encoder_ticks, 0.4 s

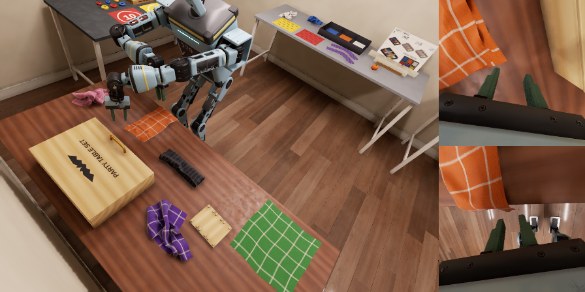R joints 97 22 -92 117 60 -70 91, 385 32 38, 10 35 -93, 12 -93 -34, 26. L joints 112 -9 -102 25 91 -79 91, 675 44 64, 9 8 -99, 83 -56 3, 44. Torso joints 402. Base. Camera 1123 880 1005, -57 -30 -76, -64 75 19
3147,2301,1005,3383,2736,1246,3085,26,3320,1947,888,2333,3084,1154,3082,44,402,0,0,2048

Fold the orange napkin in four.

3187,2287,992,3413,2735,1183,3077,26,3320,1947,888,2332,3084,1154,3081,44,402,0,0,2048
